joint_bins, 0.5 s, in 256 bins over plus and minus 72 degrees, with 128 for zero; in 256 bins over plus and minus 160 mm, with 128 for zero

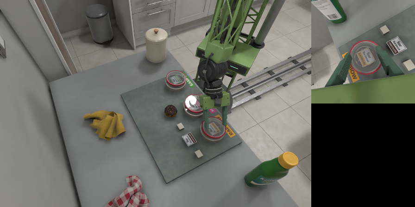R joints -10 27 131 -63 -24 -147, 727 210 91, 44 45 -78, 71 -71 -1, 68. Torso joints 632. Camera 1205 221 834, -48 -32 -82, -55 84 0

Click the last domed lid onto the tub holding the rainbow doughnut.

131 114 126 89 130 167 167 128
